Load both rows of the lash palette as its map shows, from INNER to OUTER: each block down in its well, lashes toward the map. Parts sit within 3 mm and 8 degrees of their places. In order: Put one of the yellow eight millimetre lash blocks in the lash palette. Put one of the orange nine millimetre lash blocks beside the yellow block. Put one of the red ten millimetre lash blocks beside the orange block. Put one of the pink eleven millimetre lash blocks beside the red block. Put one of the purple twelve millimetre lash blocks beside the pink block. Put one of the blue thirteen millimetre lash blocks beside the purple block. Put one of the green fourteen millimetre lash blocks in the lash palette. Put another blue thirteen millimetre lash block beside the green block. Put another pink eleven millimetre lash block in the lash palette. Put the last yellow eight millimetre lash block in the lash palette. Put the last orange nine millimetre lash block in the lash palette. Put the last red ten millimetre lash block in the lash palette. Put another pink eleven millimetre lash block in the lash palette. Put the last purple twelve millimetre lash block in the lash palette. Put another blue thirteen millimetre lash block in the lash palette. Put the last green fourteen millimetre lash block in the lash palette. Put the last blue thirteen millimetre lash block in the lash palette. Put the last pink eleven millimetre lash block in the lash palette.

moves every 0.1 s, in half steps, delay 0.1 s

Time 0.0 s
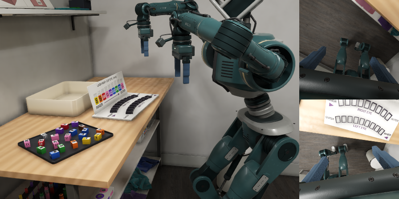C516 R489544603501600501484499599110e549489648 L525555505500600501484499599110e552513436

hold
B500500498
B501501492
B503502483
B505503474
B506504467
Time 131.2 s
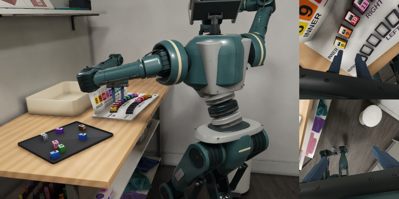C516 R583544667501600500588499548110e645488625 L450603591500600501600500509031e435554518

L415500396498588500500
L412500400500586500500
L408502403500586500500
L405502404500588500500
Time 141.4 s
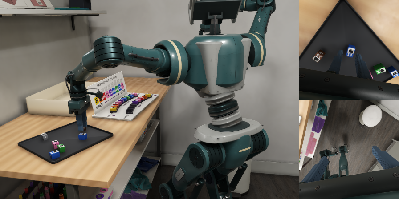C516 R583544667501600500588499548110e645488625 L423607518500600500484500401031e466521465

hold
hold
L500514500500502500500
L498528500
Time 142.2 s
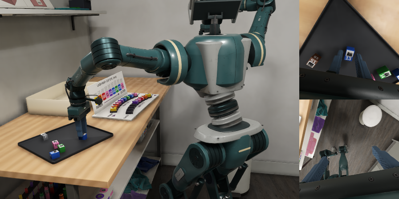C516 R583544667501600500588499548110e645488625 L422614517500600500481500402031e464523466

L500506500
hold
L500500500500500500485
hold
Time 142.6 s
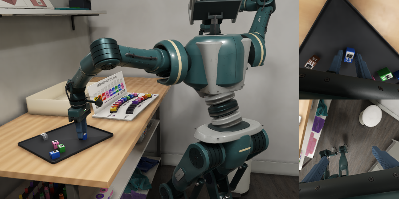C516 R583544667501600500588499548110e645488625 L422615517500600500481500402031e463523466

hold
hold
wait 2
L500496500500500500496
L500488500
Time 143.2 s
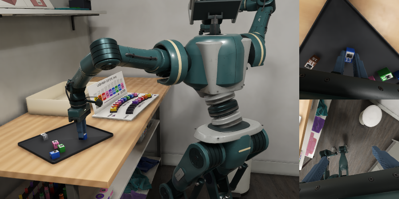C516 R583544667501600500588499548110e645488625 L422615517500600500481500402019e463523466

L500470500
L501456502500498500500
L506452512500490500500
L513456526500478500500
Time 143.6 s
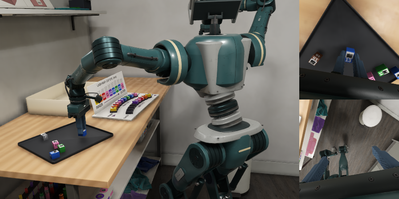C516 R583544667501600500588499548110e645488625 L422609517500600500482500402019e465522465

L523470551498454500500
L534484574498434500500
L543496590500420500500e456522531
L545500597500412500500e446536539
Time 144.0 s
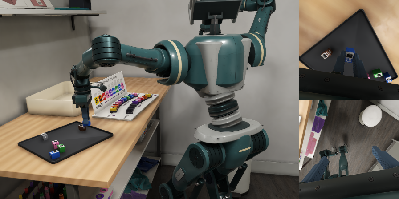C516 R583544667501600500588499548110e645488625 L427602527500600500512500401019e463521467

L546500601500408500500
L546500601500406500500
L548500602500406500500
L548500603500404498500
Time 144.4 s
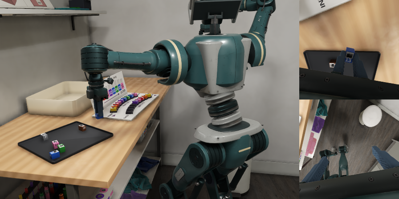C516 R583544667501600500588499548110e645488625 L437602548499600499570500429019e451529477

L547500605500402500500
L547500605500402500500
L549500606500404500500
L549500606502404500500
